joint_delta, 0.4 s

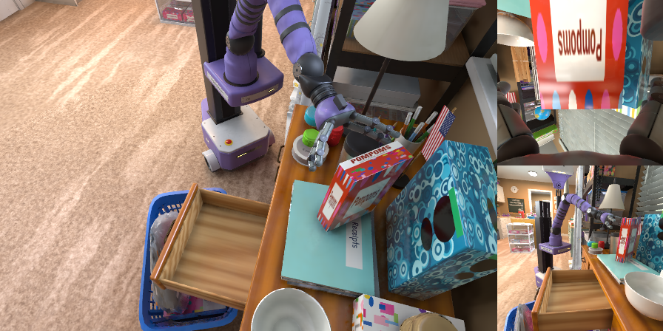R joints 7 28 -3 89 -14 -11 -75, 810 -115 957, 95 -13 -28, 13 99 0, 126, tips 18 -101 127, 18 102 129, -18 101 129, -18 -101 129. Torso joints 283. Camera 1021 -515 1444, -51 29 -81, 50 86 -1

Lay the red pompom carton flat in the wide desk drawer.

R505557508424494518506500t500505505i500494503m500494504r500506504
